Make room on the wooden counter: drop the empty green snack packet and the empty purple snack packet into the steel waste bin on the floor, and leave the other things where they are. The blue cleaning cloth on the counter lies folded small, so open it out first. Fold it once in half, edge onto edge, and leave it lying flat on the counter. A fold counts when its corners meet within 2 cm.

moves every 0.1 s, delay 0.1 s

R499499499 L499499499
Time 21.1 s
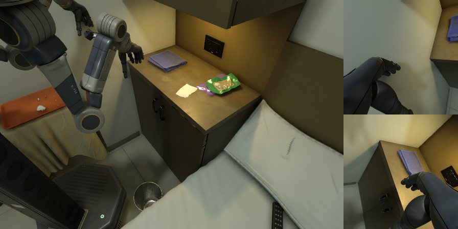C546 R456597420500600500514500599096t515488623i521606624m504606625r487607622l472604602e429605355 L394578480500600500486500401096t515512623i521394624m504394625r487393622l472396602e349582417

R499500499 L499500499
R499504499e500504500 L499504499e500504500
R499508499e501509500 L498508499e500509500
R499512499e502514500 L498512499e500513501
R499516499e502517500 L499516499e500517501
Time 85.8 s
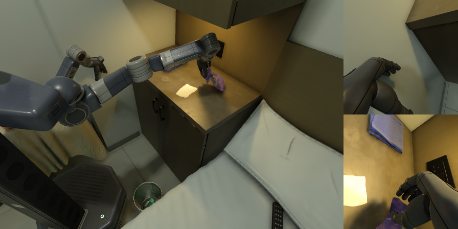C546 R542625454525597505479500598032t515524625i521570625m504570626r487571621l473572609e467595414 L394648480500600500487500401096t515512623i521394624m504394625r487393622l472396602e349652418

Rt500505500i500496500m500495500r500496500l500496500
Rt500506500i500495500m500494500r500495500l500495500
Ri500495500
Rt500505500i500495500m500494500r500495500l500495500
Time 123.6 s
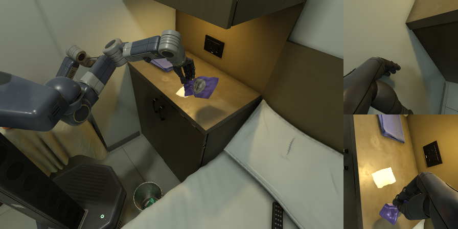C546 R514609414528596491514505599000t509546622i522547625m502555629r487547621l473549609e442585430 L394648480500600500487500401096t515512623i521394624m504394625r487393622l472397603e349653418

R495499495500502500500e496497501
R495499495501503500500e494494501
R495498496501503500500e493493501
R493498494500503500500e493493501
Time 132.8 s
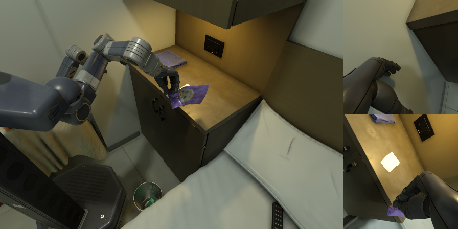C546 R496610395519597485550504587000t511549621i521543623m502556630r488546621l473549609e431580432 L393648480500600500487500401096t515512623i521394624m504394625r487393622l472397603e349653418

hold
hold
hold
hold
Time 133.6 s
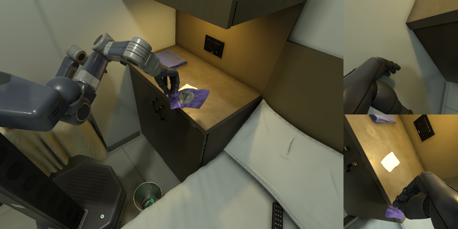C546 R496610395519597485550504587000t511549621i521543623m502556630r488546621l473549609e431580432 L393648480500600500487500401096t515512623i521394624m504394625r487393622l472397603e349653418

hold
hold
hold
hold
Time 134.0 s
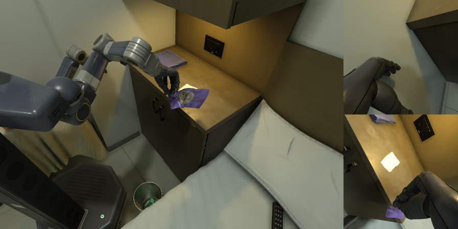C546 R496610395519597485550504587000t511549621i521543623m502556630r488546621l473549609e431580432 L393648480500600500487500401096t515512623i521394624m504394625r487393622l472397603e349653418

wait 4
R498499498500501500500
R496499497500502500500
R496499497
R497499497500501501500
R497499496500502501500
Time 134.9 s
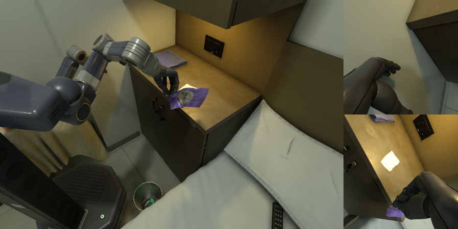C546 R495610394518597484551504586000t511549621i521543623m502556630r488546621l473549609e431580432 L393648480500600500487500401096t515512623i521394624m504394625r487393622l472397603e349653418

R496500496500502500500
R496500497
R497499497500501500500
R497499497
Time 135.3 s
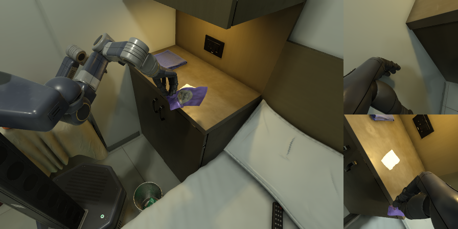C546 R494610393517597484553505585000t511549621i521543623m502556630r488546621l473549609e431581433 L393648480500600500487500401096t515512623i521394624m504394625r487393622l472397603e349653418

R497499497500501500500
R497499497500502500500
R497500497
R497500497500501500500
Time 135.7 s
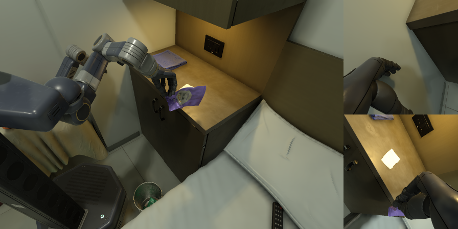C546 R494610392517597483555505583000t511549621i521543623m502556630r487546621l473549609e431581433 L393648480500600500487500401096t515512623i521394624m504394625r487393622l472397603e349653418

R497499497500501500500
R496499497500502500500
R496500496
R496500496500501500500
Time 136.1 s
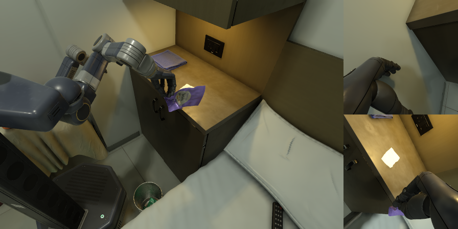C546 R493610391516597483557505582000t511549621i521543623m502556630r487546621l473549609e431581433 L393648480500600500487500401096t515512623i521394624m504394625r487393622l472397603e349653418

R497500497
R497499498501501500500
R497499498
R497500497500501501500
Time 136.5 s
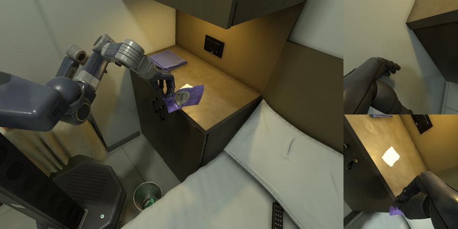C546 R492610390516597483558504581000t511549621i521543623m502556630r487546621l473549609e431581433 L393648480500600500487500401096t515512623i521394624m504394625r487393622l472397603e349653418

R497500496500502501500
R497500497
R497500497500501500500
R496500497500501500500
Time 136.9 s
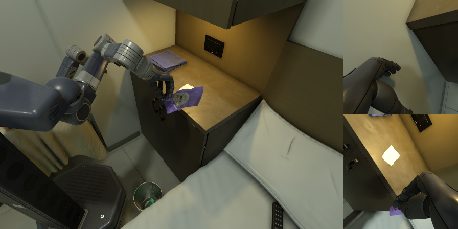C546 R491611389515597483559505580000t511549621i521543623m502556630r488546621l473549609e431581433 L393648480500600500487500401096t515512623i521394624m504394625r487393622l472397603e349653418

R496500497500501500500
R496500497500501500500
R497500497500501500500
R497500497500501500500
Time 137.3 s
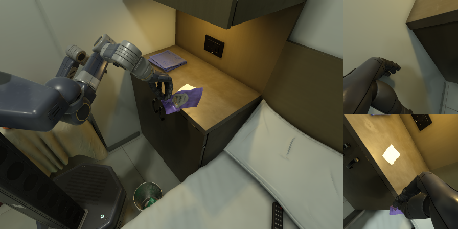C546 R490611388514597483561505579000t511549621i521543623m502556630r488546621l473549609e431582433 L393648480500600500487500401096t515512623i521394624m504394625r487393622l472397603e349653418

R497500497500501500500
R497500497500501500500
R497500497500501500500
R497501497500501500500
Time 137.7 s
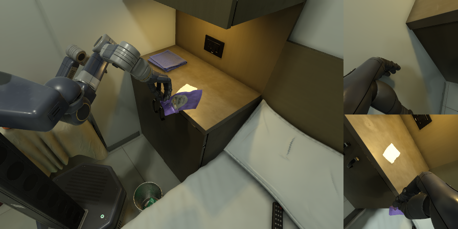C546 R489611387514597482562505578000t511549621i521543623m502556630r488546621l473549609e431582433 L393648480500600500487500401096t515512623i521394624m504394625r487393622l472397603e349653418

R497501498500501501500
R496500498500501501500e495496500
R496500497500501500500e492493500
R496501497500501500500e492492499
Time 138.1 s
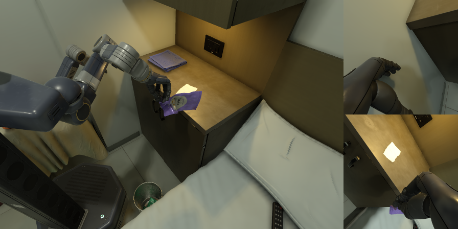C546 R488612386513598482563506578000t511549621i521543623m502556630r488546621l473549609e429580433 L394648480500600500487500401096t515512623i521394624m504394625r487393622l472397603e349653418

R497500497500501500500e493493499
R497500497e495496500
R497500497500501500500
R497501497
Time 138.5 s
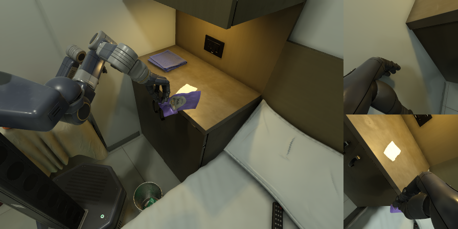C546 R487613385513598482564506577000t511549621i521543623m502556630r488546621l473549609e428578433 L393648480500600500487500401096t515512623i521394624m504394625r487393622l472397603e349653418

R496501497500501500500
R497501497
R497500498500501500500
R497501497500501501500
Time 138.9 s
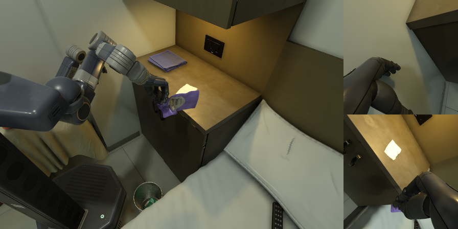C546 R486613384512598482565506576000t511549621i521543623m502556629r488546621l473549609e428579433 L393648480500600500487500401096t515512623i521394624m504394625r487393622l472397603e349653418

R496501497500501501500
R497501497
R497501498501501500500
R497501498
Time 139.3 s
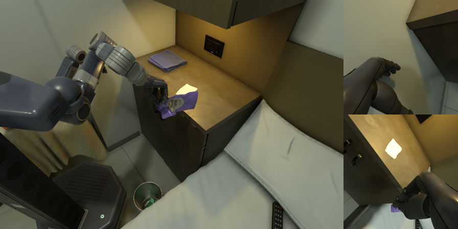C546 R485614384511598482566507575000t511549621i521543623m502556629r488546621l473549609e428579433 L393648480500600500487500401096t515512623i521394624m504394625r487393622l472397603e349653418

hold
R498500498
hold
R499499499
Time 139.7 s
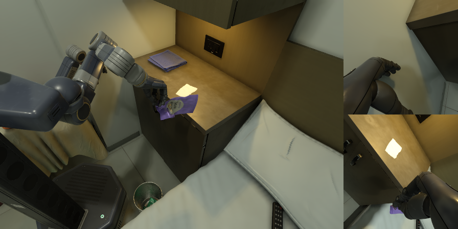C546 R484615383511598482566506575000t511549621i521543623m502556629r488546621l473549609e428579433 L393648480500600500487500401096t515512623i521394624m504394625r487393622l472397603e349653418

hold
hold
hold
hold
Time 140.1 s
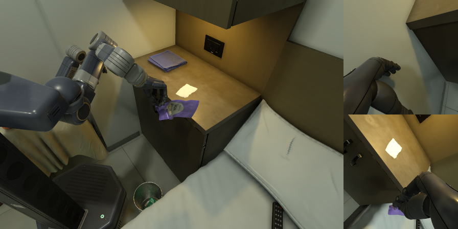C546 R484614383511598482566506575000t511549621i521543623m502556629r488546621l473549609e428579433 L393648480500600500487500401096t515512623i521394624m504394625r487393622l472397603e349653418

hold
hold
hold
hold
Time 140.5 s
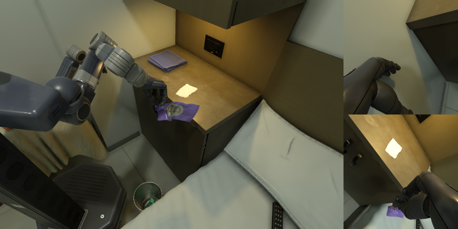C546 R484614383511598482566506575000t511549621i521543623m502556629r488546621l473549609e428579433 L393648480500600500487500401096t515512623i521394624m504394625r487393622l472397603e349653418

hold
hold
hold
hold
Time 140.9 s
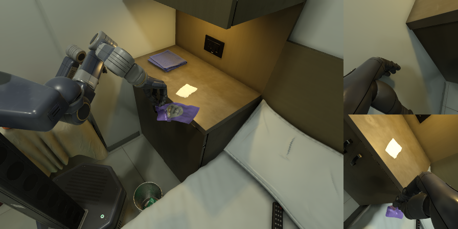C546 R484614383511598482566506575000t511549621i521543623m502556629r488546621l473549609e428579433 L393648480500600500487500401096t515512623i521394624m504394625r487393622l472397603e349653418

hold
hold
hold
hold
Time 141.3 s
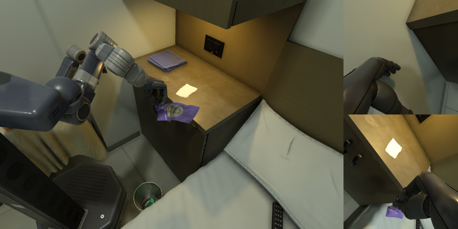C546 R484614383511598482566506575000t511549621i521543623m502556629r488546621l473549609e428579433 L393648480500600500487500401096t515512623i521394624m504394625r487393622l472397603e349653418

R498500498500501500500
R497501497
R496502497
R496502497500501501500
R496502497
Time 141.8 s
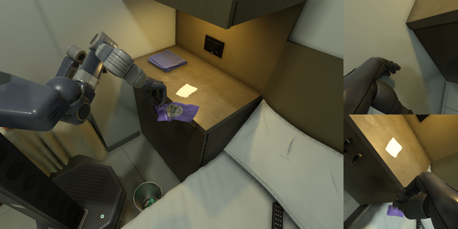C546 R484615382510598482567506574000t511549621i521543623m502556629r488546621l473549609e428579433 L393648480500600500487500401096t515512623i521394624m504394625r487393622l472397603e349653418

R497502498
R497501498
R497501497500501500500
R496502497
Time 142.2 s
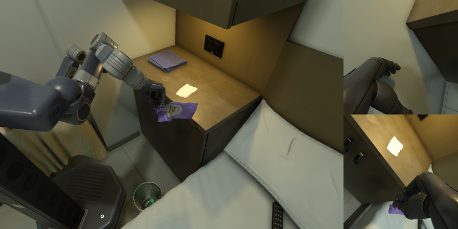C546 R483616382509598482567507574000t511549621i521543623m502556629r488546621l473549609e428579433 L393648480500600500487500401096t515512623i521394624m504394625r487393622l472397603e349653418

R496502497
R496503497500500501500
R496503497
R497503497500501501500
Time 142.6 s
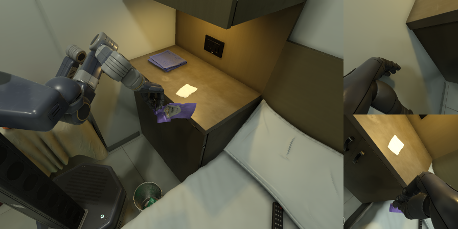C546 R481618381508598482568508573000t511549621i521543623m502556629r488546621l473549609e429580433 L393648480500600500487500401096t515512623i521394624m504394625r487393622l472397603e349653418

R497502498
R497502498
R497501498
R497501498
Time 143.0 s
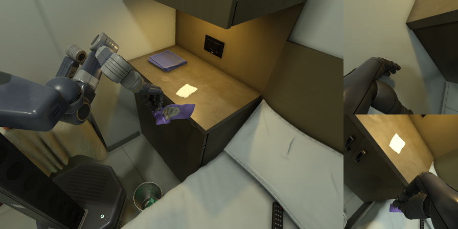C546 R480619380508598482568508572000t511549621i521543623m502556629r488546621l473549609e429580433 L393648480500600500487500401096t515512623i521394624m504394625r487393622l472397603e349653418

R497502498
R497503498500500501500
R497503497
R497503497
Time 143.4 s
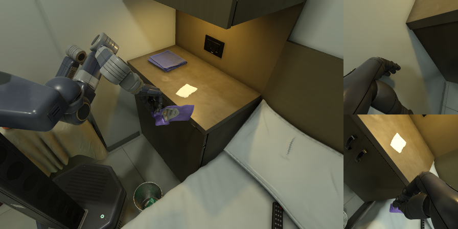C546 R480620380507598482568509572000t511549621i521543623m502556629r488546621l473549609e429580433 L393648480500600500487500401096t515512623i521394624m504394625r487393622l472397603e349653418

R497503498500501500500
R497503498
R496503498500500501500
R497502498
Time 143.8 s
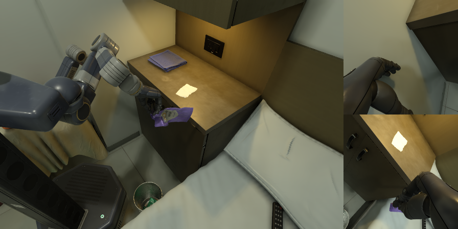C546 R479622379506598481569509572000t511549621i521543623m502556629r488546621l473549609e429581433 L393648480500600500487500401096t515512623i521394624m504394625r487393622l472397603e349653418

R498502498
R498502498
R497502498
R497503498
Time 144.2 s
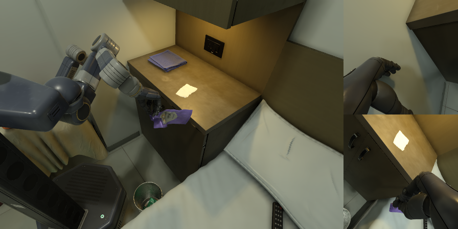C546 R478623378506598481569510572000t511549621i521543623m502556629r488546621l473549609e430581433 L393648480500600500487500401096t515512623i521394624m504394625r487393622l472397603e349653418

R497503497500500501500
R497503497
R497503498
R497503498
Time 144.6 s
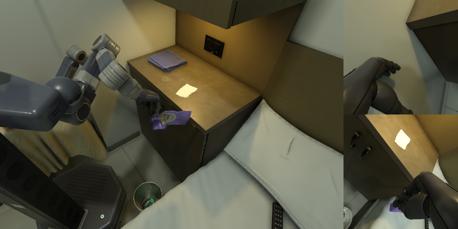C546 R477625378505598481569510572000t511549621i521543623m502556629r488546621l473549609e430581433 L393648480500600500487500401096t515512623i521394624m504394625r487393622l472397603e349653418

R497503498
R497502498500500501500
R497501498
R498502498
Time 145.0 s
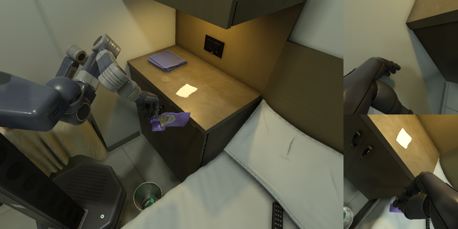C546 R476626377504598481569511572000t511549621i521543623m502556629r488546621l473549609e431582433 L393648480500600500487500401096t515512623i521394624m504394625r487393622l472397603e349653418

R497503498
R497503498
R497503498500501501500
R497503498
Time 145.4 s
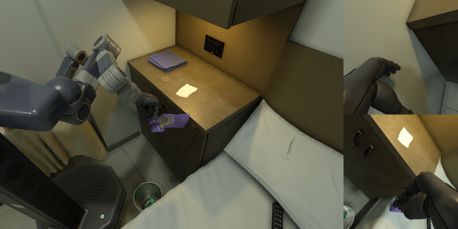C546 R475628377504598481569511572000t511549621i521543623m502556629r488546621l473549609e431582433 L393648480500600500487500401096t515512623i521394624m504394625r487393622l472397603e349653418

R497503498
R497503498
R497503498
R497502498500500501500
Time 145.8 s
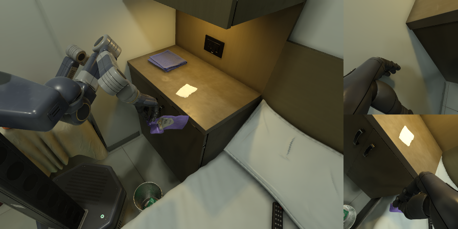C546 R474629376503598481569512571000t511549621i521543623m502556629r488546621l473549609e431583433 L393648480500600500487500401096t515512623i521394624m504394625r487393622l472397603e349653418

R497502498
R497502498
R497503498
R497503498
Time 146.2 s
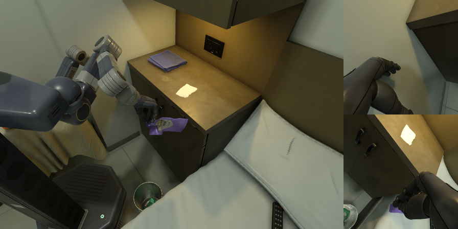C546 R474631376502598481569513571000t511549621i521543623m502556629r488546621l473549609e432583433 L393648480500600500487500401096t515512623i521394624m504394625r487393622l472397603e349653418

R497503498500500501500
R497503498
R497503498
R497503498
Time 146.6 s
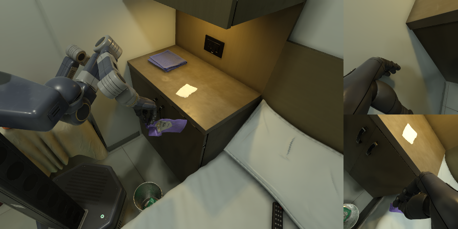C546 R473632375501598481569513571000t511549621i521543623m502556629r488546621l473549609e432583433 L393648480500600500487500401096t515512623i521394624m504394625r487393622l472397603e349653418

R497503498
R497503498500500501500
R498502498
R498502498
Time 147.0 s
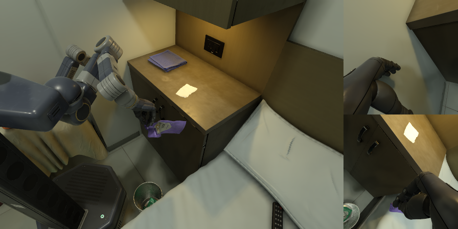C546 R472634375500598481569514571000t511549621i521543623m502556629r488546621l473549609e433583433 L393648480500600500487500401096t515512623i521394624m504394625r487393622l472397603e349653418

R497502498e498498500
R497503498
R497503498500500501500
hold
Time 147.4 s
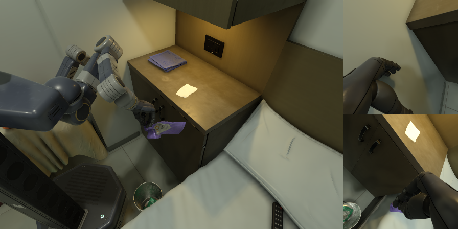C546 R471635374500598481569514571000t511549621i521543623m502556629r488546621l473549609e433583433 L393648480500600500487500401096t515512623i521394624m504394625r487393622l472397603e349653418

hold
hold
hold
hold
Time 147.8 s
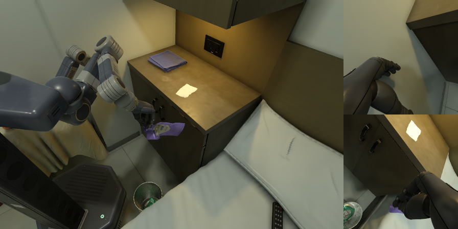C546 R471636374499598481569515571000t511549621i521543623m502556629r488546621l473549609e433583433 L393648480500600500487500401096t515512623i521394624m504394625r487393622l472397603e349653418

hold
hold
R498501499
R497503498
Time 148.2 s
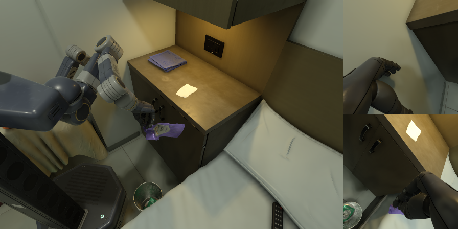C546 R471636374499598481568515571000t511549621i521543623m502556629r488546621l473549609e433583433 L393648480500600500487500401096t515512623i521394624m504394625r487393622l472397603e349653418

R497503498
R497503497
R497503498500500501500
R497504498
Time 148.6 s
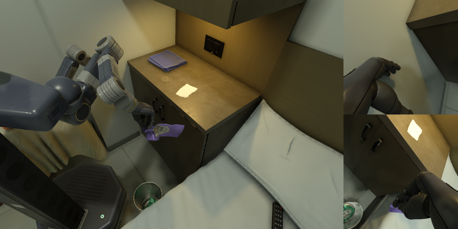C546 R470637373499598481568515571000t511549621i521543623m502556629r488546621l473549609e434583433 L393648480500600500487500401096t515512623i521394624m504394625r487393622l472397603e349653418

R497504498
R497504498
R497503498500500501500
R497503498
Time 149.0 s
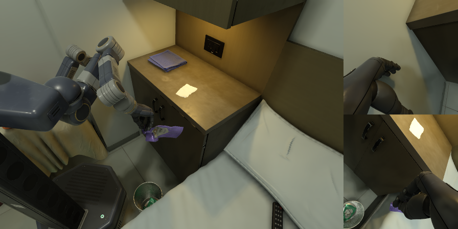C546 R469639373498598481568516571000t511549621i521543623m502556629r488546621l473549609e435584432 L393648480500600500487500401096t515512623i521394624m504394625r487393622l472397603e349653418

R498503498
R498503498
R497503498499499501500
R497504498
